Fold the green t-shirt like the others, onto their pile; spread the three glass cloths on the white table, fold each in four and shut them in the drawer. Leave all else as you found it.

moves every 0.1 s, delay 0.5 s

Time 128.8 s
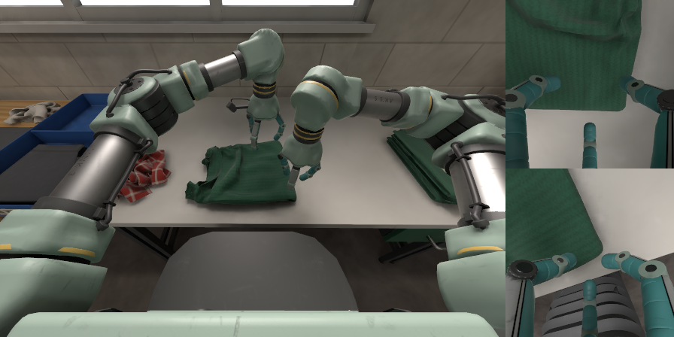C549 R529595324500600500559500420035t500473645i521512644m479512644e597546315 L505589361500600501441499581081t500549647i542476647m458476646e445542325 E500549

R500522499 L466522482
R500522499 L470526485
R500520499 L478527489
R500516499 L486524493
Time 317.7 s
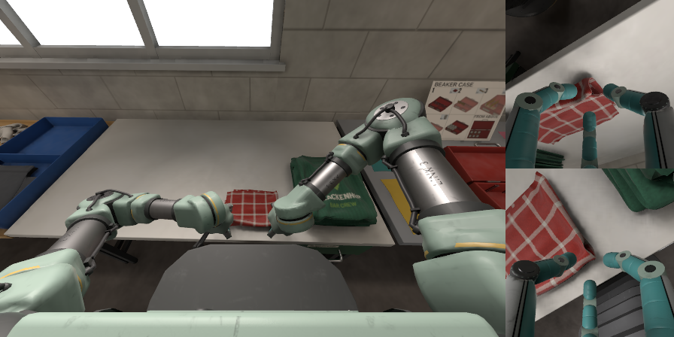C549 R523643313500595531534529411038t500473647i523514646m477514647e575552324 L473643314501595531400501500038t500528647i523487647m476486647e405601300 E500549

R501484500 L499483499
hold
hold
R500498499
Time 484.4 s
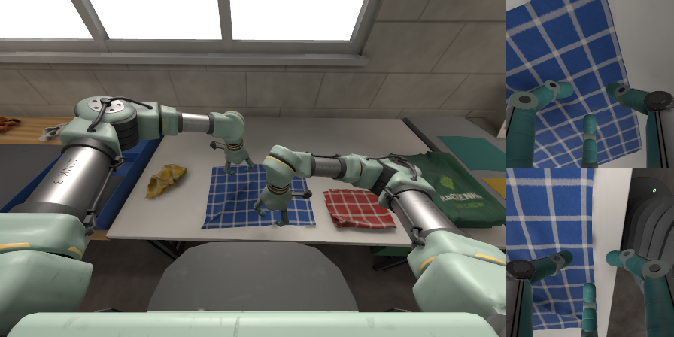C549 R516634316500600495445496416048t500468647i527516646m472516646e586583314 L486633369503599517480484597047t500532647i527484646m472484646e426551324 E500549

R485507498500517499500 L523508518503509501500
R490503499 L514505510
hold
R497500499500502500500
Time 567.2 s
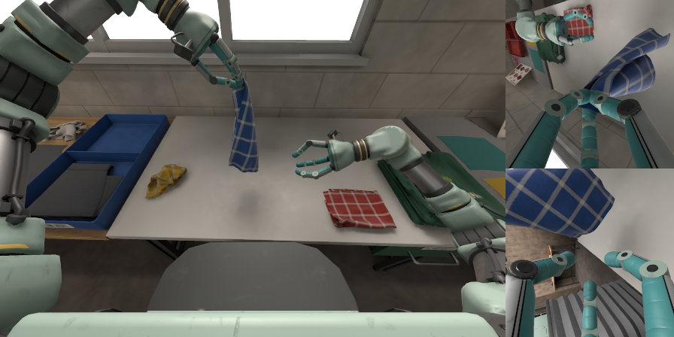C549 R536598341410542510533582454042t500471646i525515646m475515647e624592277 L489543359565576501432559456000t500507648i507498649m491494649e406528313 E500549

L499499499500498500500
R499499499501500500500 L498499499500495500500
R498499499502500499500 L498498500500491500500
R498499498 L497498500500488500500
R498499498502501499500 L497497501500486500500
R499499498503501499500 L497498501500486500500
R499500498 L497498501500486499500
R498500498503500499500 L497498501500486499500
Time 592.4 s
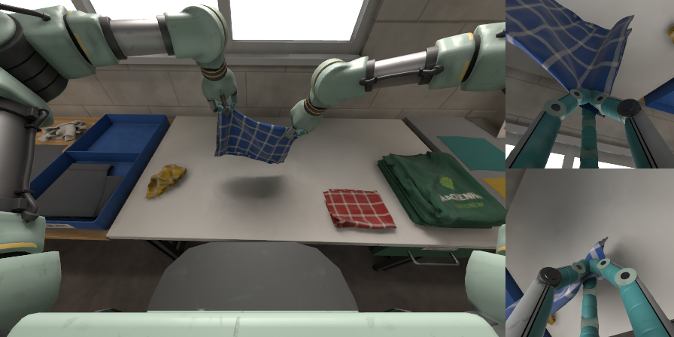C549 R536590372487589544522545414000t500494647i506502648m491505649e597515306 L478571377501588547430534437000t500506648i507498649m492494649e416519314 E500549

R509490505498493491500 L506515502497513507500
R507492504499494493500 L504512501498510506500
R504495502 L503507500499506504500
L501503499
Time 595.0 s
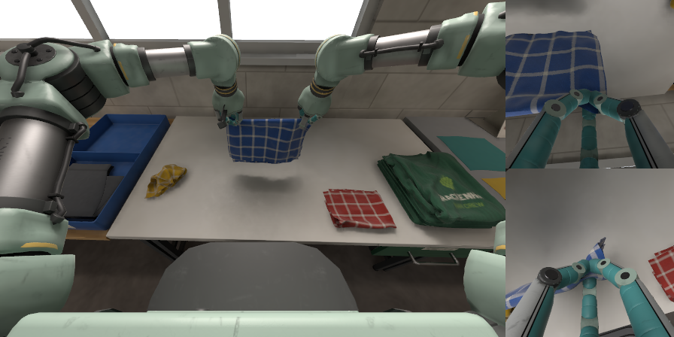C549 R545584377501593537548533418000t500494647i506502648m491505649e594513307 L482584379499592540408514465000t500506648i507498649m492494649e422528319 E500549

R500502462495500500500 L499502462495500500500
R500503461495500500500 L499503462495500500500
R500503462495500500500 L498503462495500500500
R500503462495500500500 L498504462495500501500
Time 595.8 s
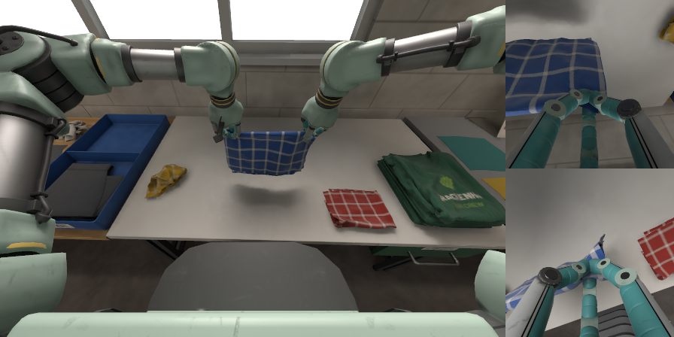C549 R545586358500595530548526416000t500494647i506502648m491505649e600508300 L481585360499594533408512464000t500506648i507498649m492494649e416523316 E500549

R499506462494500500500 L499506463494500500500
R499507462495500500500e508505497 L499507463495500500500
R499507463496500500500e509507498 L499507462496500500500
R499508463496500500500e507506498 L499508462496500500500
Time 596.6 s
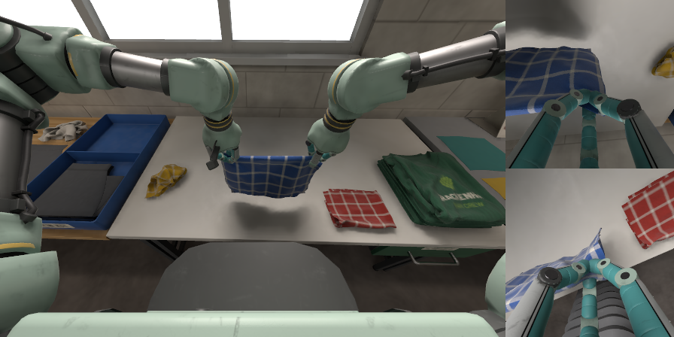C549 R545590335500598520547517414000t500494647i506502648m491505649e604506295 L481589338499597523408507463000t500506648i507498649m492494649e414519313 E500549

R499518472494500500500 L500519472495500500500
R500523480494500500500 L500524481494500500500
R500528494 L500528494
R500530507497500500500 L500530507496500500500
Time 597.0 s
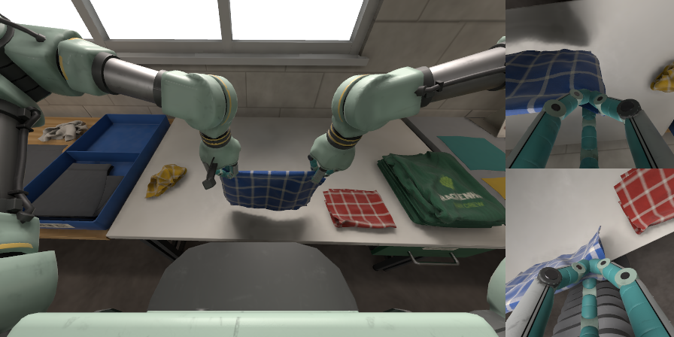C548 R545593322500599515547513413000t500494647i506502648m491505649e607507294 L481593324499598518408506462000t500506648i507498649m492494649e414518313 E500549

R500530516 L500530516
R500529520498499500500 L500529521
R500528522 L499528522499500500500
R500527523499500500500e500534516 L499527523
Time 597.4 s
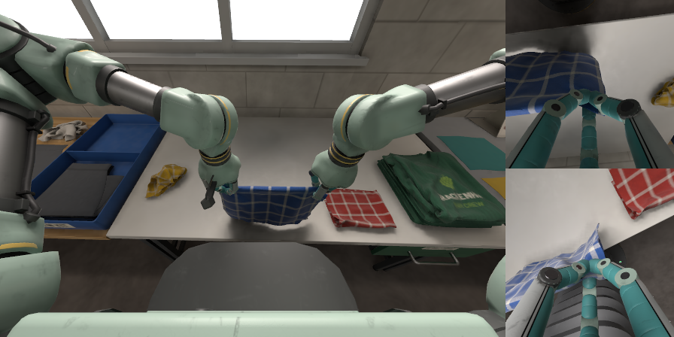C548 R545598314500600510547509412000t500494647i506502648m491505649e607509296 L481598316498599513408503462000t500506648i507498649m492494649e415520315 E500549

R500526524e499535515 L500526524499500500500
R500525525499500500500e500531513 L500526525
R501525526 L500525526499500500500
R500524526 L500525526
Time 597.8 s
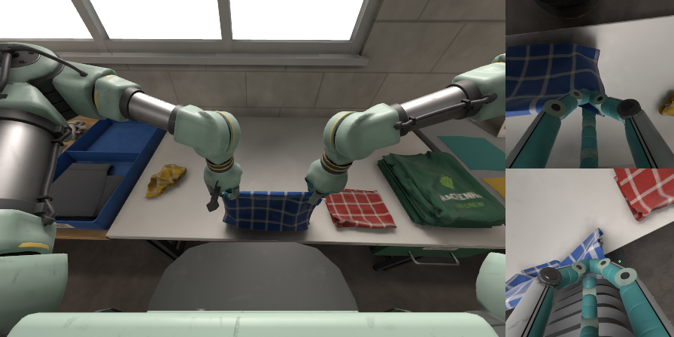C549 R545608318500600507547506412000t500494647i506502648m491505649e606516301 L481608320498600510408502462000t500506648i507498649m492494649e415529318 E500549

R500524527499500500500 L500524527
R500523527 L500523527499500500500
R500523528 L500522528
R501522528500500501500 L500522528
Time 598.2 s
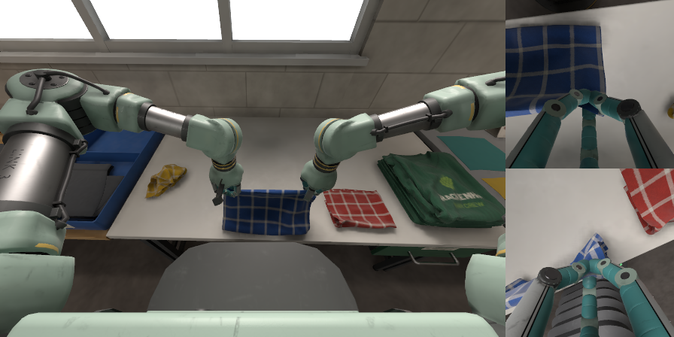C549 R545617326500600505548504412000t500494647i506502648m491505649e605527306 L481617328498600508408501462000t500506648i507498649m492494649e415538320 E500549

R501521529499500501500 L500521529499500500500
R501520529 L500521529
R500520530499500500500 L501520530
R500519530499500500500 L500519530499500500500
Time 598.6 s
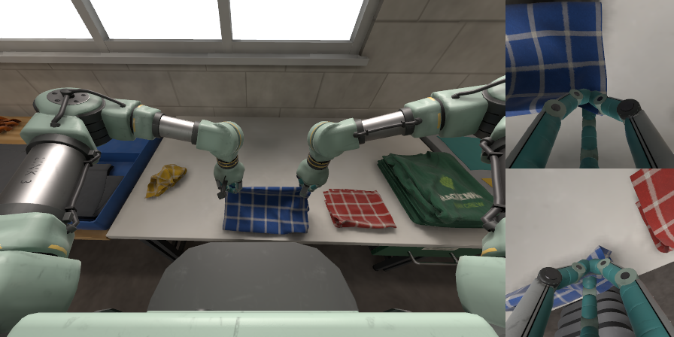C549 R545626335500600503548503412000t500494647i506502648m491505649e603534309 L481625337498600507408501462000t500506648i507498649m492494649e416546321 E500549

R500519531 L500518531
R500517531499500500500 L500517531499500500500
R500516532499500500500 L500516532499500500500
R501514532e477519512 L501515533
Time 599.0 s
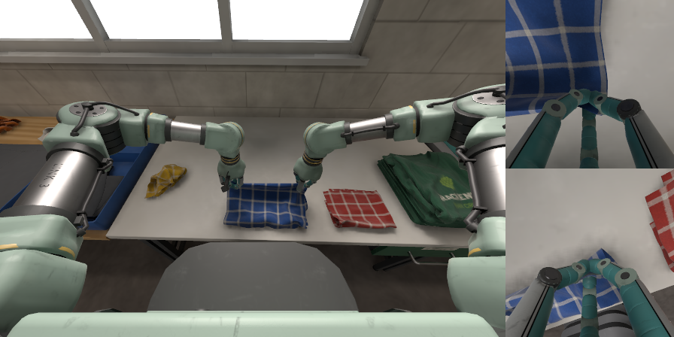C549 R546633344500600502548502412000t500494647i506502648m491505649e600541312 L481633346497600505408500462000t500506648i507498649m492494649e419553322 E500549

R501513533 L501513534
R501511533500500500500 L501512533
R500508529 L500508528
R500505523 L500505522
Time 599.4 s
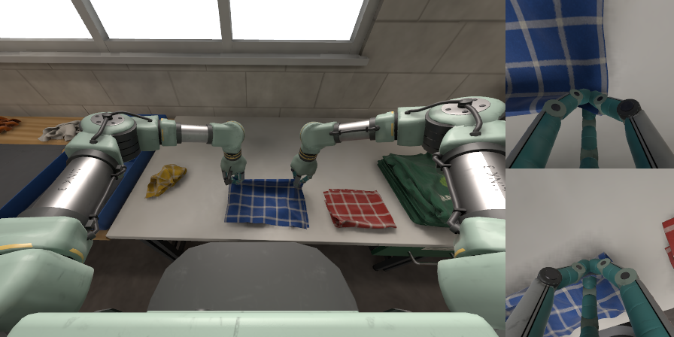C549 R546640355500600501548501412000t500494647i506502648m491505649e596548316 L482639357497600504408499462000t500506648i507498649m492494649e424559323 E500549

R500502513 L499502513
hold
R500499501
L500498499
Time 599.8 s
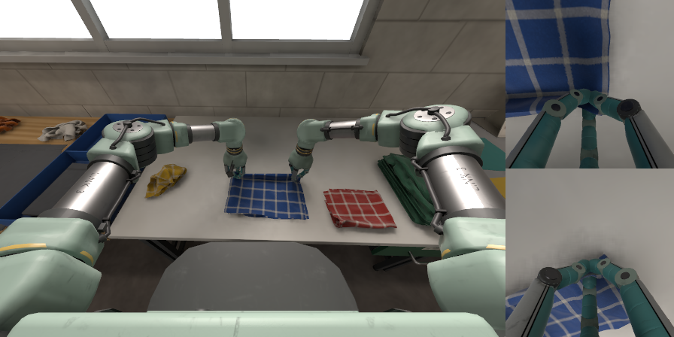C549 R546644366500600499548500412000t500494647i506502648m491505649e589553319 L482644368497600502408498462000t500506648i507498649m492494649e431564323 E500549

hold
hold
hold
hold
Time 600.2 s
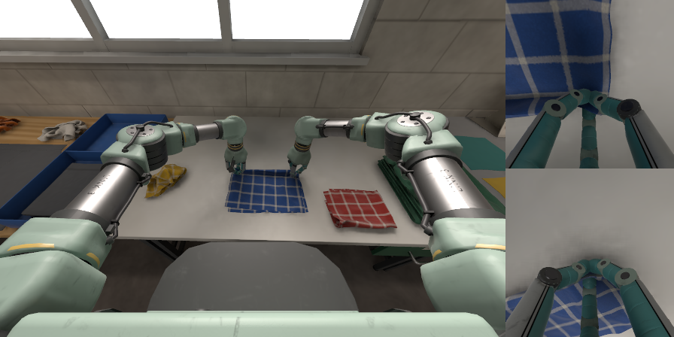C549 R546646372499600499548499412000t500494647i506502648m491505649e585556320 L482646374497600503408499462000t500506648i507498649m492494649e435567324 E500549

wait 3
Rt500523485
R500498500t500515490i480489484m523487483 L499499500t500485489i476512481m523515481
Rt500496496i500501494m504498493 Lt500504496i497500493m504503493
R500498501t500482499i515510498m488507497 L499499501t500518499i514490497m488494497
Rt500479500i519512500m485510499 Lt500521501i518487499m484491499
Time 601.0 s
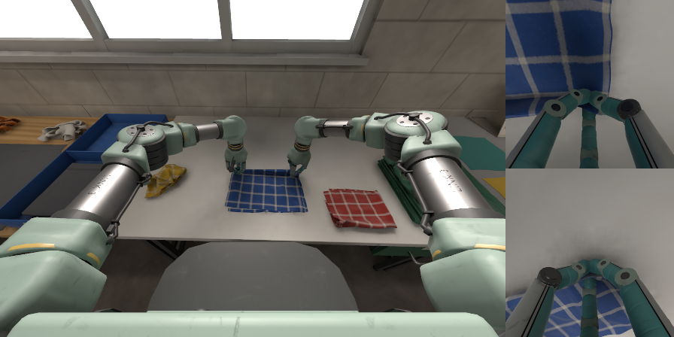C549 R546646372500600499548500412000t500494647i506502648m491505649e585557320 L482646374497600503408499462000t500506648i507498649m492494649e436567324 E500549

R499499501t500482502i519512502m484510501 L499498501t500519502i519486501m483490501
R499499501t500493501i509506501m492505501 L499498501t500507501i510494501m491495501
R500499501i502502500 L499498501t500501500i503498500m498499500
R500498501t500501500i499500500
R500498501t500504499i496497499m504497499 L499499500i499501500
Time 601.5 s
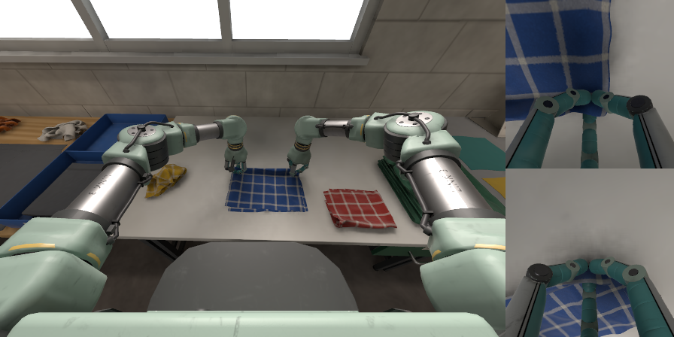C549 R547646373500600499548500412013t500484645i512506645m487507645e584557320 L482646375497600503408499462012t500516645i511495645m488493645e436567324 E500549

R500498501t500509497i490494496m511494496 L499499501
Rt500512495i487492494m514492494
R500498501t500507498i492495497m508495497 L499498501
Rt500501500i499499500m501499500 L499498501
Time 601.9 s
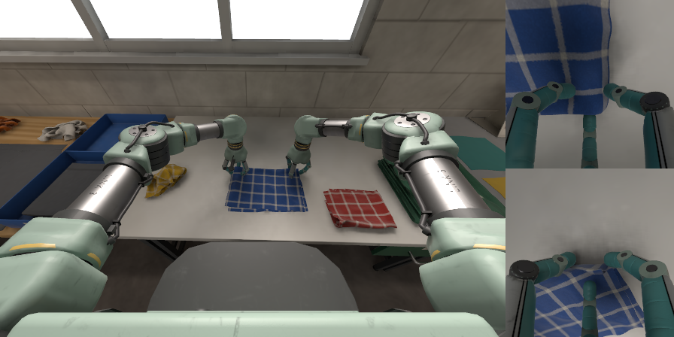C549 R547646373500600499548500412040t500472647i524514646m476514646e584557320 L482646375497600503408499462040t500528647i525486646m476486647e437567324 E500549

Rt500498502i503502503m497502503
Rt500498502i504502503m496502503
Rt500498501i503502502m497502502
Rt500499501
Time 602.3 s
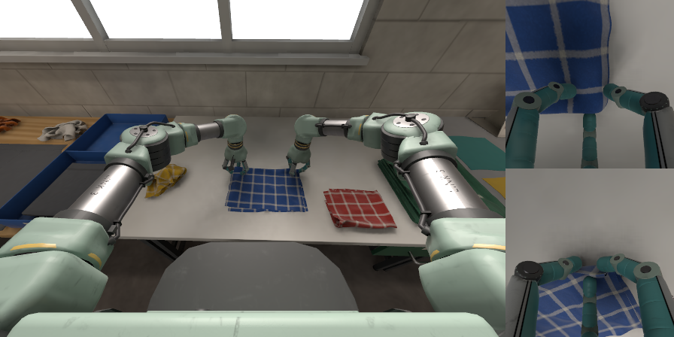C549 R547646374500600499548500412017t500482643i514508642m487508642e583557320 L482646376497600503408499462039t500528647i524486646m476486647e437567324 E500549

Ri502501501
Rt500499501m499501501
R501499501m498501501 L498498500
R502498505i501501501 L497498504
R504497510501501500500 L494497509500501500500
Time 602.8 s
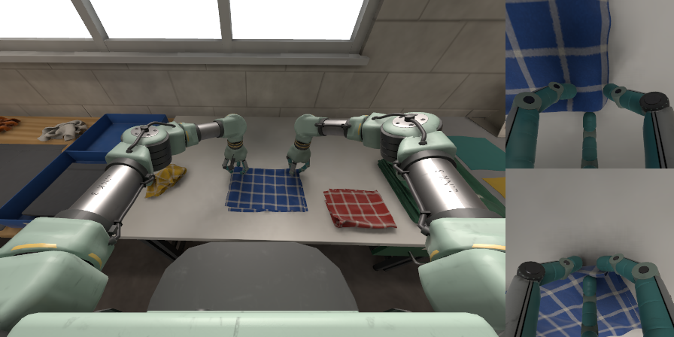C549 R547646374500600499548500412023t500480645i517510645m484509645e583558321 L482646377497600503408499462039t500528647i524487646m476486647e438567324 E500549

R505494514501502500500 L492494514501502500500
R506488512503505500500 L492488514502505500500
R504480507504508500500t500495501i504502501m496503501 L494480511504510500500
R501473502506510500500t500493501i505503501m494503501e506479499 L496473506506513500500
R500470498506510500500i504502500 L497470501506513500500
R500470497505509500500t500497500 L498470499505511500500
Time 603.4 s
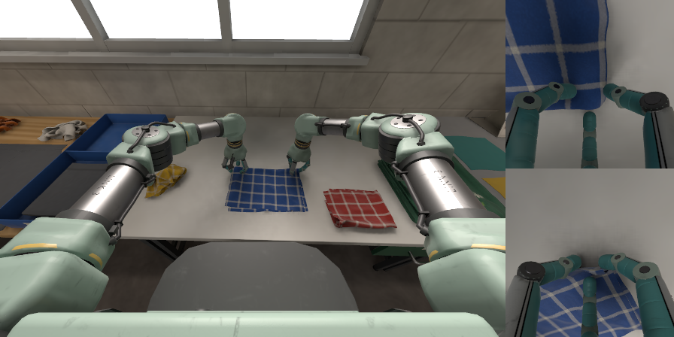C549 R547646376499600500547500412026t500479646i518511646m482510646e582558321 L481646378497600503408499462039t500528647i524487646m476486647e438568324 E500549

R499475497503507500500m499501500 L498475499504508500500
R500483497502505500500 L499483499502506500500
R500490498 L499490499
hold
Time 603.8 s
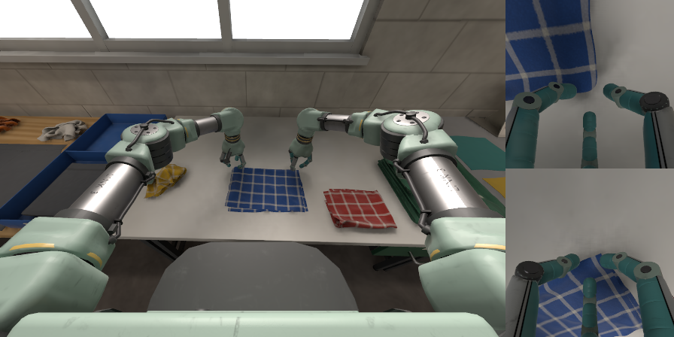C549 R549641379499600503541503409033t500475647i521512647m479512646e583555320 L479641382498600506405500470039t500528647i524487646m476486647e438566324 E500549

hold
hold
hold
hold
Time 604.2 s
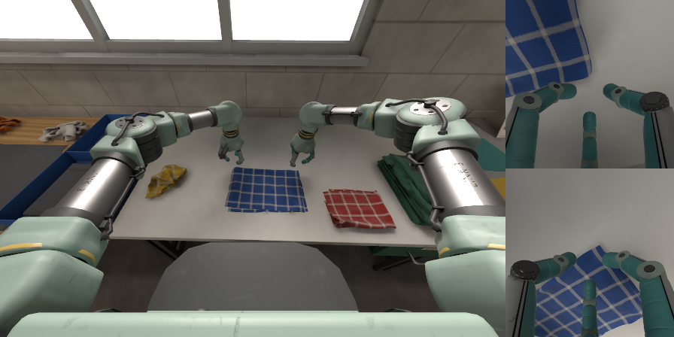C549 R549634380500600508533508406038t500473647i523513646m476513647e586549320 L479634383499599512402501481039t500528647i524487646m476486647e433561324 E500549

R499498492500503500500t500495500i505503500m496502500 L501498499500504500500t500504500i504497500m496498500
R498497484500507500500 L502497499500508501500
R498497474500511501500 L505497499500515501500t500504500
R497496466499515501500m498501500 L507496499500520502500
R496497461499518501500e512485493 L509497499500523502500
R494496460499519501500e509484494 L510497499500525502500
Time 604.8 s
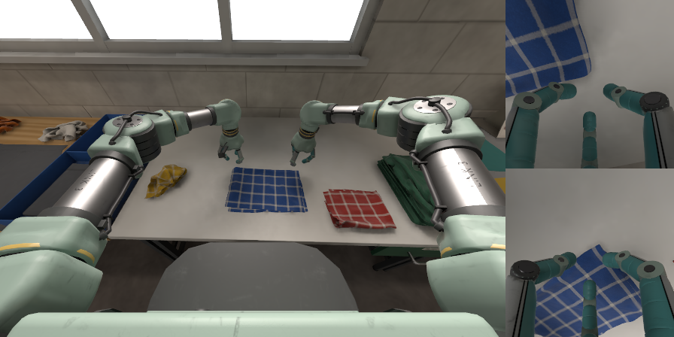C549 R549633379500600508532508406038t500473647i523513646m476514647e587548319 L479633383499599511402501482039t500528647i524487646m476486647e433561324 E500549

R494498461499519501500e509488494 L511497499500525502500
R493498463499519502500e509495495 L511497499500525502500
R492498465498519502500e507496496 L512497498500525502500
R491498466498519501500e505497497 L512498498500525502500
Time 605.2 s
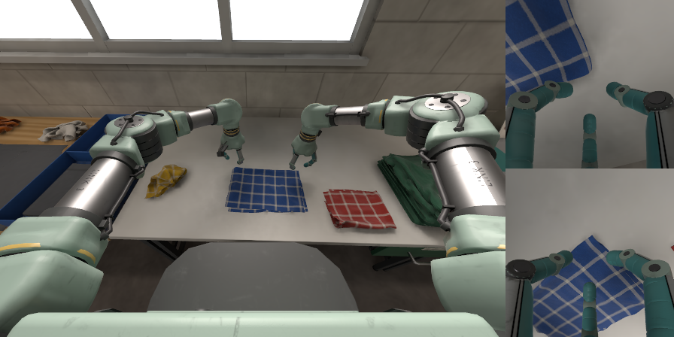C549 R549633373500600508522508403048t500468647i528516646m473516647e590545318 L480633383499599511400500495048t500532647i527484646m473484647e434561324 E500549

R490497468499519501500e500494499 L513498498500525502500
R489498470499519501500 L514499498500525502500
R489498473499519501500e499497500 L514499498500525502500
R488499475499519501500e499502501 L514499498500525501500
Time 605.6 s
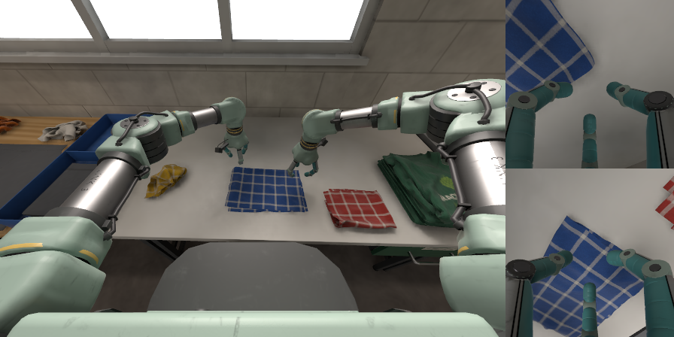C549 R547632361500600508501508400048t500468647i528516647m472516647e594540315 L484631383500599511403497523048t500532647i528484646m472484647e437562324 E500549

R487499477499519501500e498505502 L515499498499525501500
R486500478498519501500e493502504 L515499498499525501500
R484501480498519501500 L517500496499525501500
R481502481498520501500 L517502495500525501500
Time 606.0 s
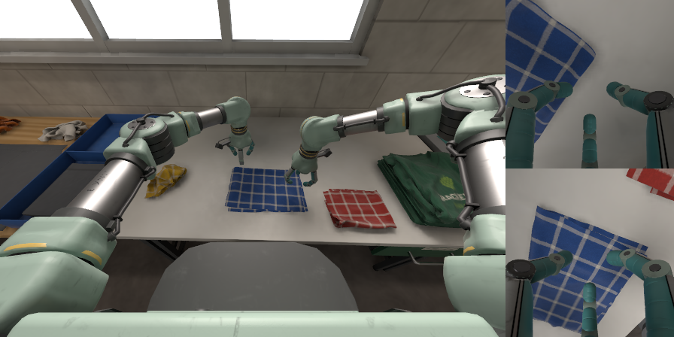C549 R544631351500600506480506402049t500468647i528516647m472516647e596537314 L488631383501599511413495549048t500532647i528484646m472484647e440563325 E500549

R478504482498520500500 L518504494500525501500
R476505482498520500500 L519505493500525501500
R473507483499519500500 L519506493500525502500
R471508484499519501500 L520507492499525502500
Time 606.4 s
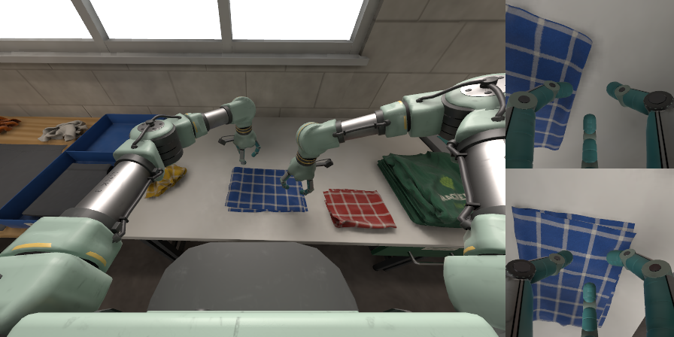C549 R539632342500600505457504410049t500468647i528516647m472516647e594537315 L494632383502600509433495574048t500532647i528484646m472484647e446565325 E500549

R469509486499519501500 L521508491499525501500
R468509487498520501500 L523509490499525501500
R467510489498520500500 L523510490500525501500
R466511490498519500500 L523510490500525501500
